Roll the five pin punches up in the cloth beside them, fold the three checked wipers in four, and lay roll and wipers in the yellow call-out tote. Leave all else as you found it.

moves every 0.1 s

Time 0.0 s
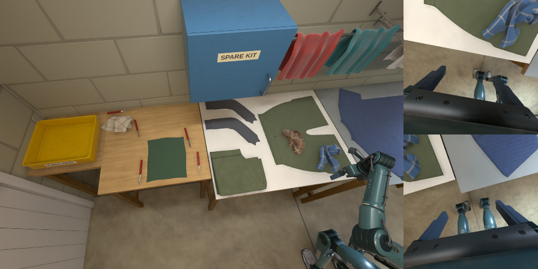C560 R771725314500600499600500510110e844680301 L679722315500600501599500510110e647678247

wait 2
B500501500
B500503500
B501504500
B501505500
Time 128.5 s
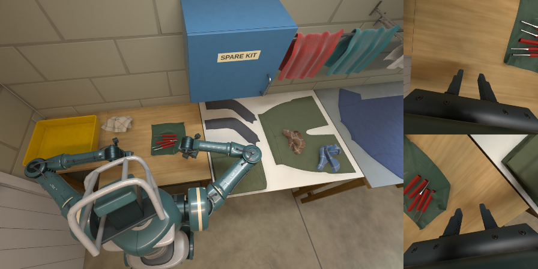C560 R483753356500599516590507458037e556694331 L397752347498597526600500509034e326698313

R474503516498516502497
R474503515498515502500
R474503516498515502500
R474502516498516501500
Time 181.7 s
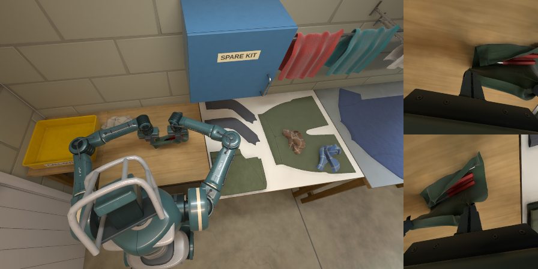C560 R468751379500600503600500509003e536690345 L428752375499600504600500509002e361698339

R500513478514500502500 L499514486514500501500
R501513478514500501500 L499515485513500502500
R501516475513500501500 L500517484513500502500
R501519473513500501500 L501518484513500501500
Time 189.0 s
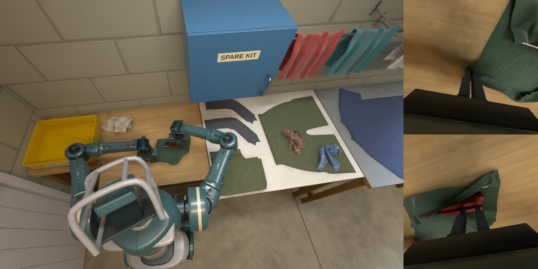C560 R468769378500600500600500509020e534696347 L426772353500600501600499509006e353707335

L498502487
L497502487
L496502487
L497502487
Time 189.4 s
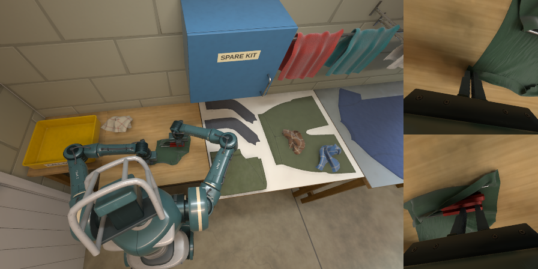C560 R468769378500600500600500509020e534696347 L425772347501600501600499509005e351707334

L497502487
L497502487
L498502491
hold
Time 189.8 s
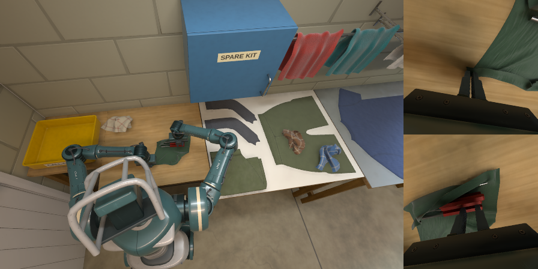C560 R468769378500600500600500509020e534696347 L424772343501600501600499509005e350707334

hold
hold
hold
L498502494
L498502491
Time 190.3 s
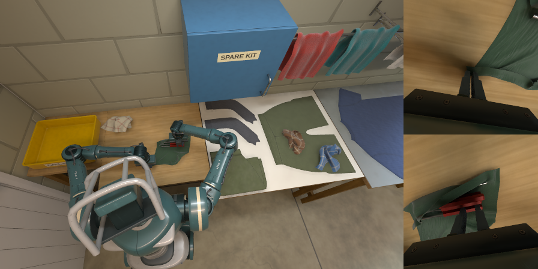C560 R468769378500600500600500509020e534696347 L424772342501600500600499509005e349707334

L498502490
L498502490
L498502489
L498502489
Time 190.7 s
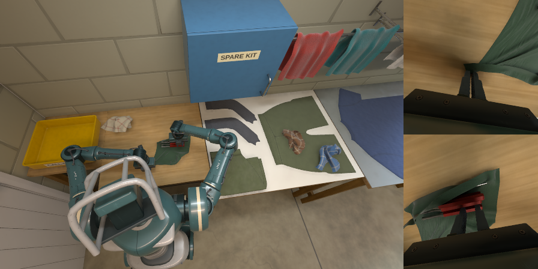C560 R468769378500600500600500509020e534696347 L424772338501600500600499509006e349708333

L499501490e500497500
L499501490
L499502489
L498499491500500500508
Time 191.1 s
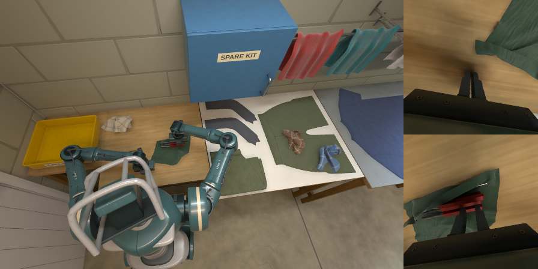C560 R468769378500600500600500509020e534696347 L423772334500600500600500509006e348707333

L498490494
L497481497500500500515
L497477499
L497477499500500500507
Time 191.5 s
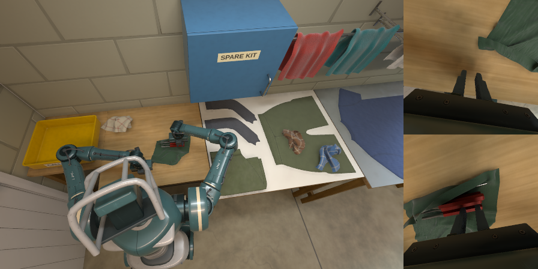C560 R468769378500600500600500509020e534696347 L422764333501600500600499509026e347704332

L497477498
L498479498
L499487499
hold
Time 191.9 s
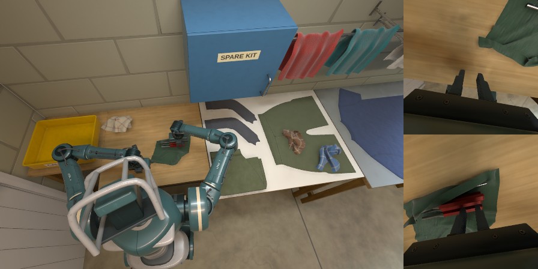C560 R468769378500600500600500509020e534696347 L421757332501600500600499509028e345699331

hold
hold
R500494500 L502500515
R500486500 L505499531501500501503
R500481501 L506498536502500501500
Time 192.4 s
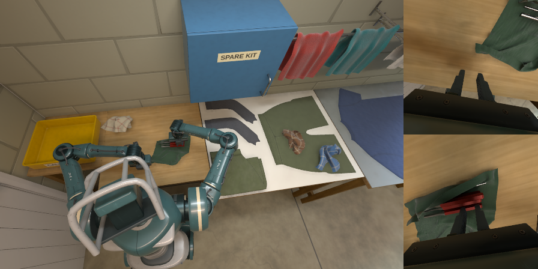C560 R468766378500600500600500509020e534695346 L422757338500600501600500509029e347699332

R502482502500500500503 L507498536502500500503
R509488509502500501500 L506498535502500500500e511496506
R516495518503500501504 L506499535502500500500
R520498522504500500500 L507498536503500500500
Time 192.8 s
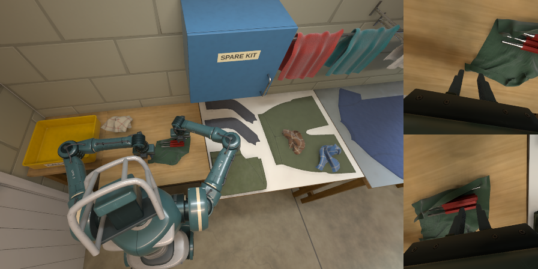C560 R472761382499600502600500509025e537693345 L425756354499600503600500509032e352698335

R520498523504500500503 L507499535503500500503
R520498522504500500500 L506498535
R519498521503500500500 L506498535502500500500
R512499513502500500500 L506498536
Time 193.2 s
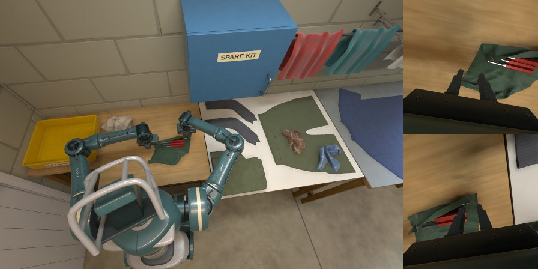C560 R481760392499600508600500509028e540693343 L428755370499600506600500509035e358698338

L506499533502500500500
R500500500 L504499520502500500500
R500500500 Le503497501
L500500501
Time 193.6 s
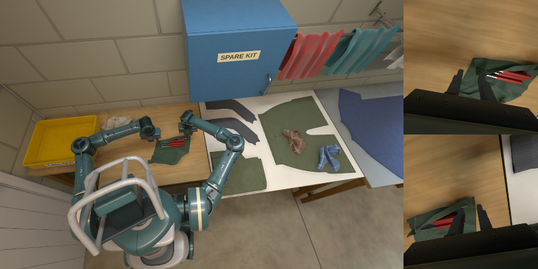C560 R482760393499600508600500509028e541693343 L430755379499600508600500509035e363698340

hold
R500501500500501500500 L500501500500501500500
R500501500500508501500 L501501500500508500500
R500501501499515501500 L502501500499515500500
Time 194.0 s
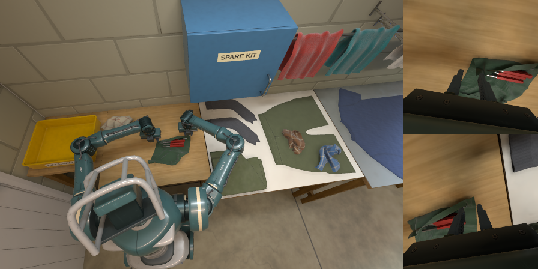C560 R482760393499600508600500504028e541693343 L430755379499600508600500504035e363698340

R500501501499518501500 L502501501499518501500
R499501501499519501503 L503502501499519501503
R499501501499518501500 L503502501499519501500
R499502501499518500500 L503502501499519500500
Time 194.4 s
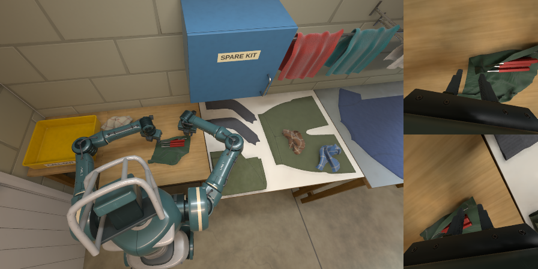C560 R482760394500600507598501480031e540693343 L431756379500600507598501480038e364699340

R500502501499519500500 L503502501499519500500
R500501501499519501500e497497501 L502502501499518501500e504498501
R500501501499519501500 L502501501499518501500
R500501501499518501500 L502501501499519501500
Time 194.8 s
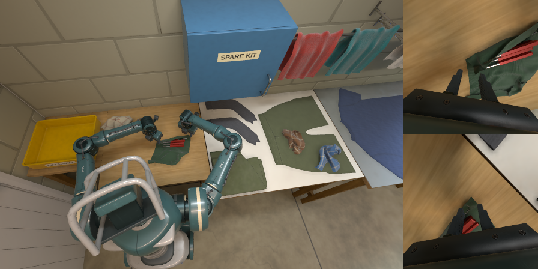C560 R482761394501600505586502449031e538693344 L432757380501600506586502450038e365699341

R499501501499518501500 L503501501499518500500
R499501501499518501503 L503502501499518501500
R499502501499518501500 L502502501499519501500
R500502501499518501500 L502502501499518501500
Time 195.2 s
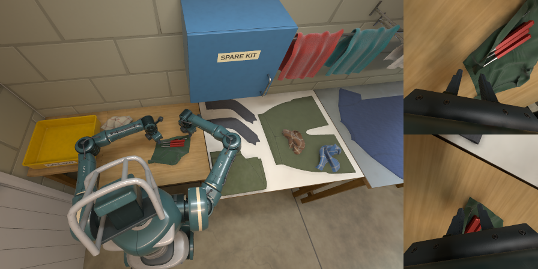C560 R481762394501600503569502427031e537693345 L433757380501600504568502427038e367700341

R500501501499519500500 L503502501499518500500
R500501501499519500500 L503501500499519500500
R499502501499518501500 L502501501499519501500e504499501
R499502501499518501503 L502501501499518501500
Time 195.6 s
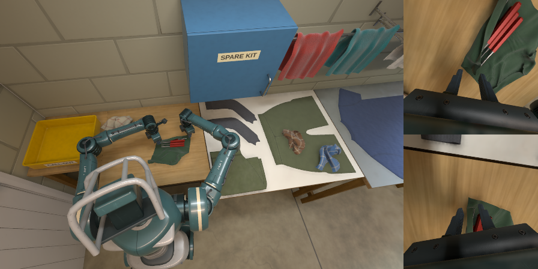C560 R481762395501600502546501411034e536694345 L434758381501600502545501411038e368701341

R500501501499519501500 L502502501499518501500
R500501501499519501500 L502502501499519501500
R500501501500518501500 L502502501499519501500
R499502500500517500500 L502503501499517500500
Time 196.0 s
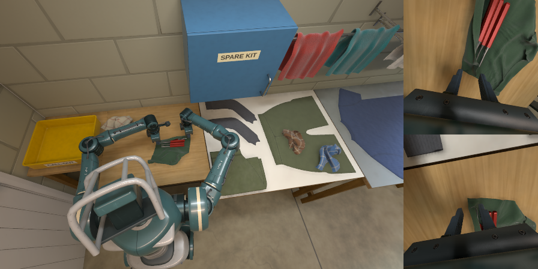C560 R481763395500600500518500402036e536694346 L435759381500600501518501402038e370701342

R499507500499510500500 L501507501499510500500
R499512500 L500512500e502503501
R500514501e498503501 L500515500
R500513501 L501515500
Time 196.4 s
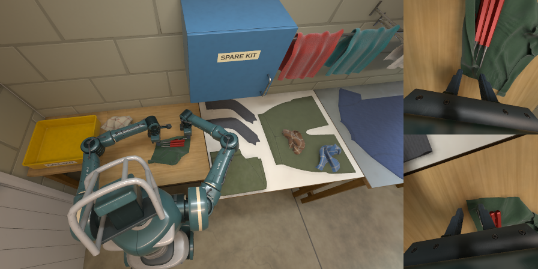C560 R481767395500600499509499400036e535695346 L436763381500600500509500400038e371703342

R500513500 L500516500
R500513499 L500514500
R500507500 L500508500
R500502500
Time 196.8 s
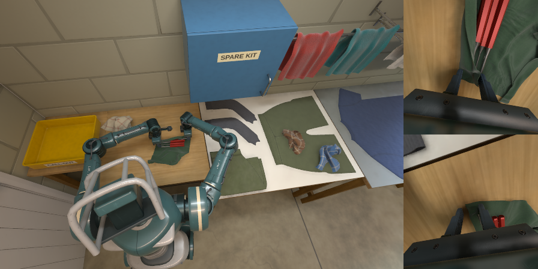C560 R481772395500600500510500400036e534697347 L436769381500600500509500400038e371706342

L500500500
hold
hold
R500500499500501500493 L500500499500500500492
R501500497500501500486 L500500498500500500484
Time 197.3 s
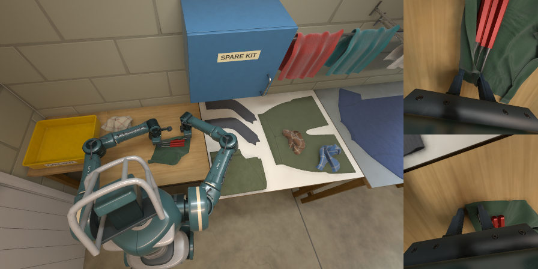C560 R481772395500600500509500400028e534697347 L436769381500600500509500400027e371706342

R501500497 L500500498
R500500497500500500490 L500500498500500500490
R500500497 L500500498500500500492
R500500497500500500495 L500500498500500500495
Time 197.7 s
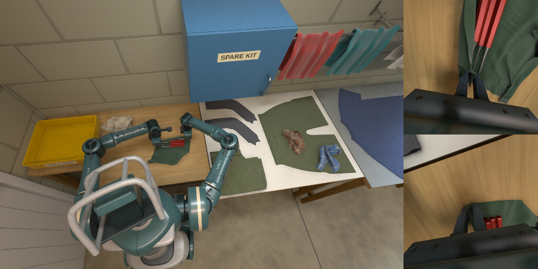C560 R481772394500600500509500400009e535697346 L436769380500600500509500400013e371706342

R500500497 L501500498
R500500497500500500495 L501500498500500500494
R501500497
R501500497
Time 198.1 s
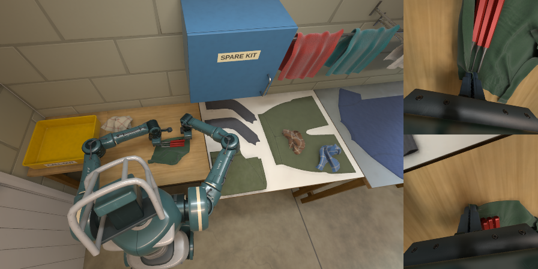C560 R481772392500600500509500400002e536697346 L436769379500600500509500400003e371706342

L499500500500500500495
hold
hold
hold
R499496500502500500500 L500495503502500500500
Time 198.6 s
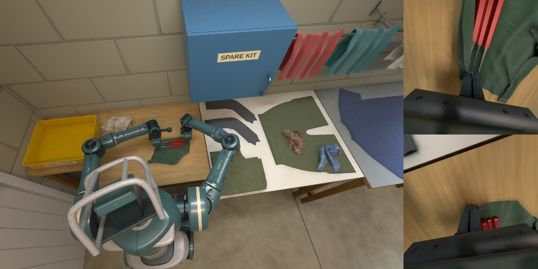C560 R481772392500600499509499400002e537697345 L436769379500600500509500400002e370706342

R499492500505500501500 L499490506504500500500
R500489498506500501500 L499489506506500501500
R500489496506500501500 L499491505506500501500
R500488494507500501500 L499493502507500501500
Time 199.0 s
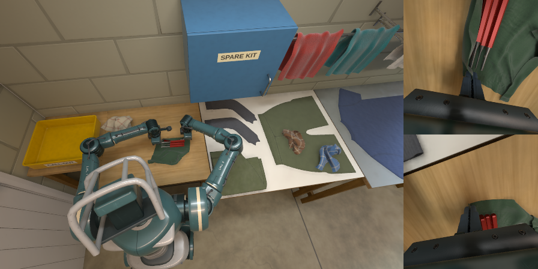C560 R481768391499600508509508401002e540694343 L435765382499600507509507401002e369704342

R501488492507500501500 L500494500507500501500
R501489490508500500500 L501495498508500501500
R501491490509500501500 L500497497509500501500
R501493488509500501500 L500498496509500501500e494491498
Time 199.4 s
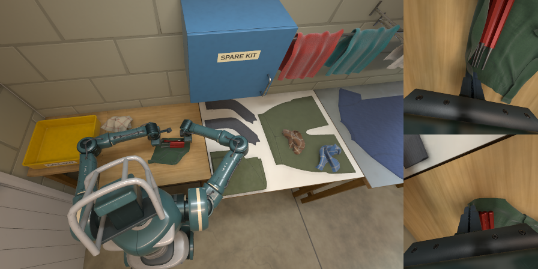C560 R481763387498598520509520402002e546692339 L435763381498598519509520402002e367702341

R502494487509500501500 L500498495509500501500e494493498
R502495486508500501500 L500499495509500501500e497497499
R501497486508500501500 L500500495509500501500e497498499
R500498492 L501500497e497497499
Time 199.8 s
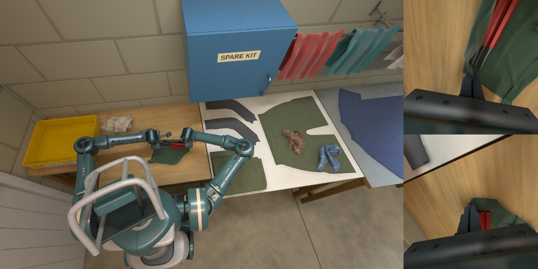C560 R482761381497595532508533406002e551691335 L436762379497594533509533406002e365699341

R500499497502500500500
L500500500500500500500
hold
hold
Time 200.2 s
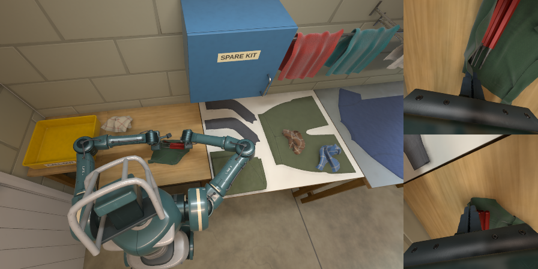C560 R482761380497594534508534406002e551691335 L436762378497594534509534406002e365699340

hold
hold
hold
R501500494503500500500 L499500497503500500500
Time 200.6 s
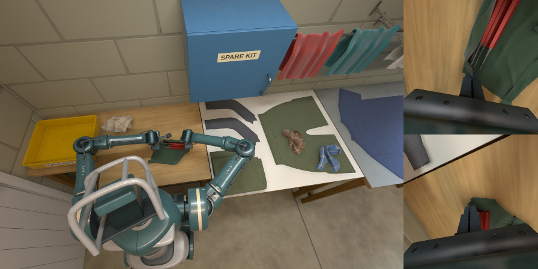C560 R482761380497594534508535407002e551691335 L436762378497594534509534406002e365699340

R501499489506500501500e506497494 L499499494506500500500
R502499486507500501500 L500499492508500501500
R502499486507500501500 L500500492507500501500
R502502487507500500500 L501501493507500501500
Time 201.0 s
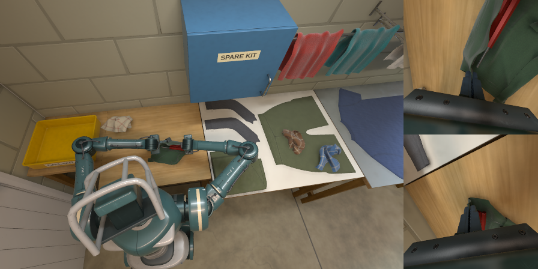C560 R483761374496590544508544411002e555691332 L435762375496590544509544411002e364698340

R501503488507500500500 L501502493507500501500
R501504488507500501500 L501503492507500501500
R501505488506500501500 L501503492506500501500
R501503492 L501502495504500501500
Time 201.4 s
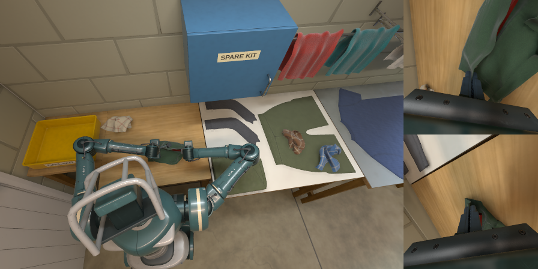C560 R483763369495585552508553415002e557693330 L436763372495585552508552415002e365699340

R500501498501500500500
R500500500
hold
hold
hold
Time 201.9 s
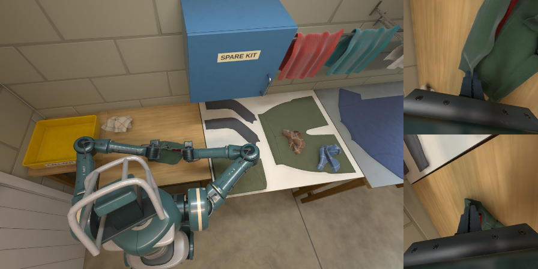C560 R483763369495585553508553415002e557694330 L436763372495585553508553416002e365699341

R501504496505500500500 L499502496505500500500
R501507492510500501500 L499505492510500500500
R501509491512500501500 L500509491512500501500
R501509492511500501500 L501509493511500502500
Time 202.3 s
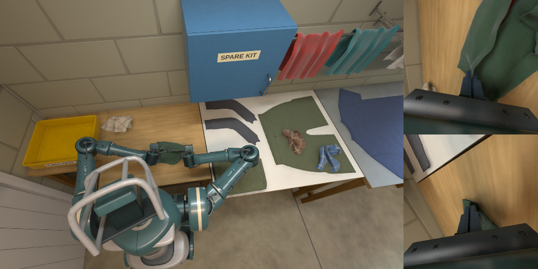C560 R483765367494578562507562422002e557698330 L436765369494578562508562422002e366701341

R500506495507500501500 L501506496507500501500
R500502498 L501502498
hold
hold
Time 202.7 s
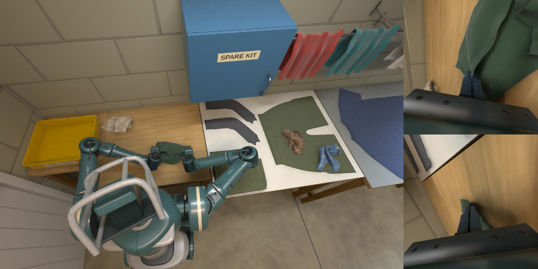C560 R483767365494574567507567426002e557700330 L436767368494574567507567426002e368702341

hold
hold
R500499500500500500511 L500499500500500500511
R501497499500500500513 L499497499500500500513
R502494496 L499494496
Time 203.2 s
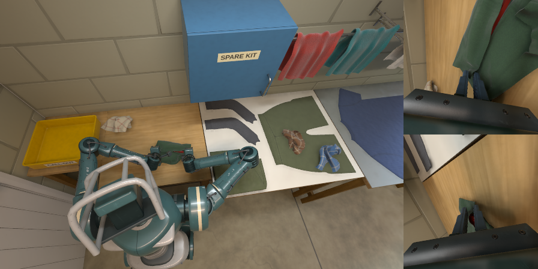C560 R484766365494574567507567426015e558700330 L436766367494574567507567426015e368702341

R502493494 L499491492500500500503
R501495496 L499490490
L499491490
L499494494
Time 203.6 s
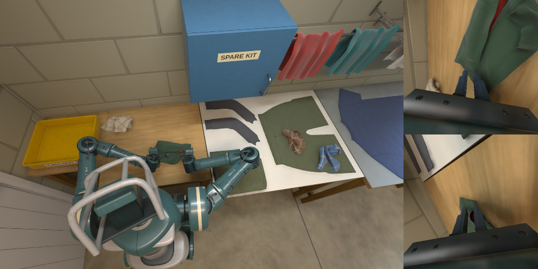C560 R484764364494574567507567426015e559699329 L435762363494574567507567426016e368700341

hold
hold
hold
R500497500494499498503 L498498501493498498503
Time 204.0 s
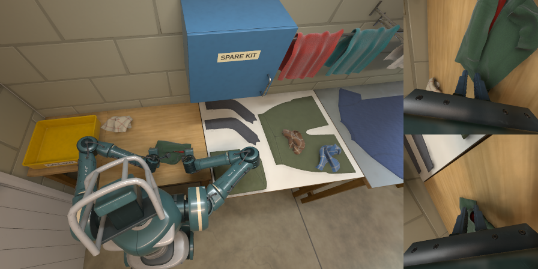C560 R484764363494575566507566425015e558699329 L435762363494575565507566425016e367700341

R499494499489497497504e499483499 L497495501487496496504e488493496
R498492499488497497500 L496493501485496495500
R499493498488497496500 L496494500485495495500
R499493498488496496500 L495496498489491495500
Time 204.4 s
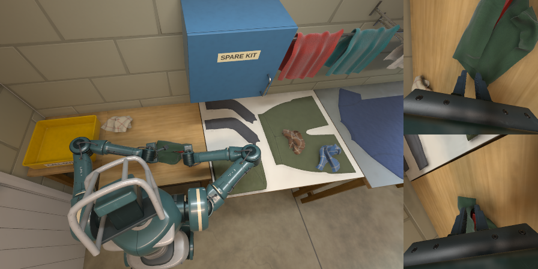C560 R483761363495586551514551415019e558693329 L433759364495588547518547414020e362698339

R499493499488495497500 L494498496493486496500
R496495498491491497503 L493499495495484496503
R493498497494487496504 L493500495495484495500
R492499496495484495500 L492500495495483495500
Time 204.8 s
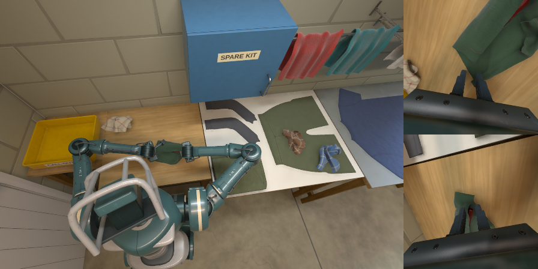C560 R481759362493592539530539413023e557689329 L430759361491592538542538417023e360700339

R492499497496484495500 L492499495495483496500
R492499497496484496500 L494499494495484496500
R492499497495484496503e494492504 L494500495496484495500
R492499497495484496500 L493499495496484495503
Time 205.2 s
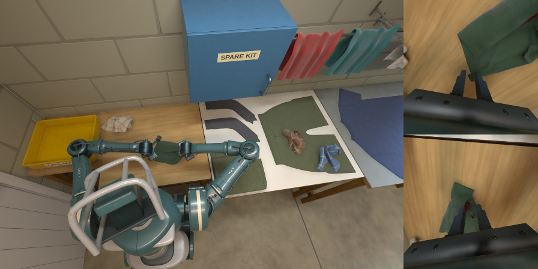C560 R478759361491595530553530421026e554687331 L427758359490595528564528428023e358702338

R493499496495483496500 L493499495495484496500
R493499496495483496500 L494499495495484496500
R493499497496484496500 L493500495495484495500
R492499497496484496500 L493499495495484495500e491501496
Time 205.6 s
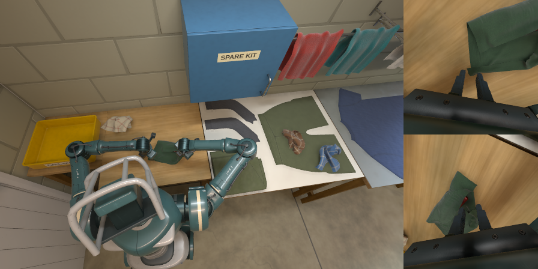C560 R474758359490597521573521435026e552685333 L424758357491598518581518445026e355703337

R493499496495484495504 L494499495495484495500
R494499496495484495500 L494499495495484496503
R493499496495483496500 L494499495495484496500
R493499497496484496500 L494499495495484495500
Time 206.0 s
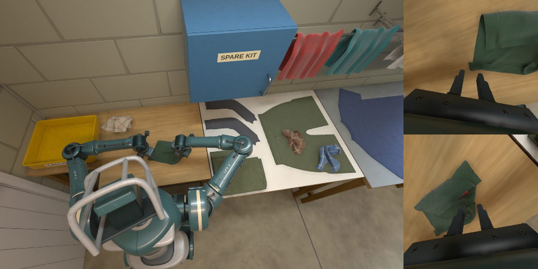C560 R471758357493599511588512455030e547684336 L422757355494599508593509465029e352704335

R493499497496484496503 L494499495495484495500
R493499496495484496500 L495499495495484496500
R494499497495484496500e487496507 L495499495496485496500
R494499497496484495500 L497499497497491497500
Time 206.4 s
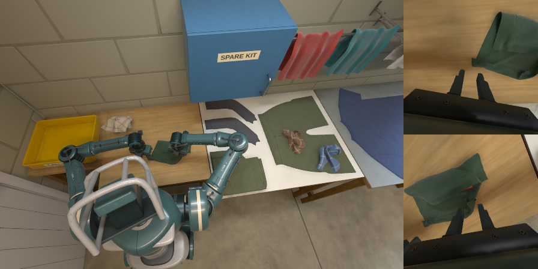C560 R469757356497600503597503477033e542683340 L419757353500600501599500487029e347706332

R494498497496485496500 L499500499499497499500
R497499498497491498500
R499500500499497499500
hold
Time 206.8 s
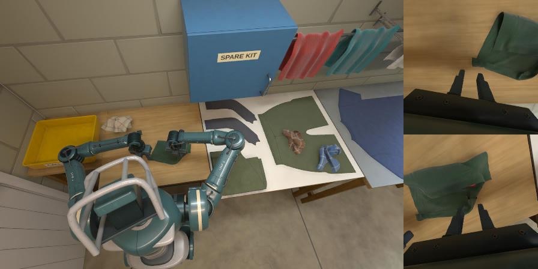C560 R467757355500600499599500488033e539683342 L419757353500600500599500488029e347707332

R500500500
R500501500 L500501501
R500507501500501500500 L501507504500498500500
R499514503500503500500 L502513508500496500500
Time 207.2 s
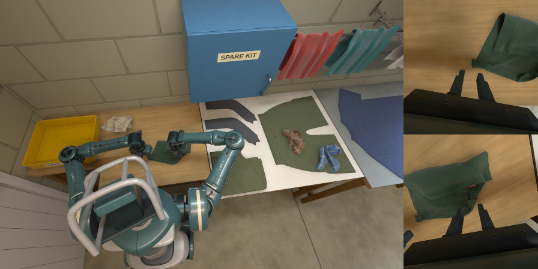C560 R467759356500600499599500487033e538683342 L420759354500600500600500490029e347707332

R499516504500503500500 L503516510500495500500
R500516503500503500500 L504517509500496500500
R500517503500503500500 L503517509500496500500
R499516503500503500500 L503516509500496500500
